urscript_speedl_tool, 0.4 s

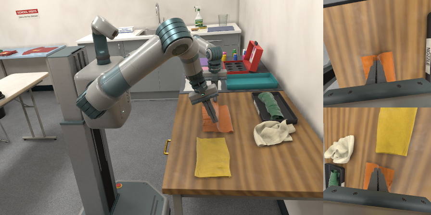R 200 609 1129, 35 93 -5, -93 36 13, 2. L 245 615 1383, 0 100 0, 99 0 -14, 2. Base. Camera 1497, -4 42 91, 100 9 0

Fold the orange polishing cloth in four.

speedl(in_tool([0.000, 0.082, 0.038, 0.27, 0.00, 0.00]), a=5) # right
rq_move(255) # right
speedl(in_tool([0.001, -0.053, 0.060, 0.00, 0.00, 0.00]), a=5) # left
rq_move(250) # left
set_base([0.000, 0.000, 0.000])
